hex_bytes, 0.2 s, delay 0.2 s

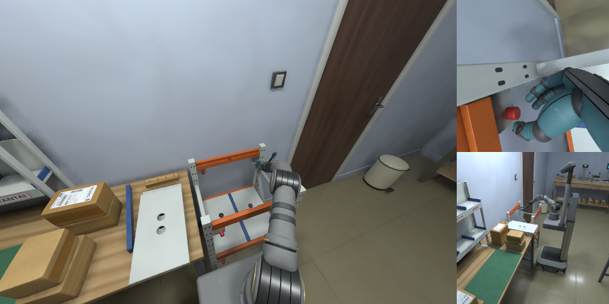R 185 690 740, -63 16 76, 40 90 14, 30, tips 13 18 104, 18 61 105, 3 60 105. Base. Camera 711, 0 63 78, 100 0 0

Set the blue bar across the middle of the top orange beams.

7F07D77E18047CE7CDA02800800800800800800800800800800800800
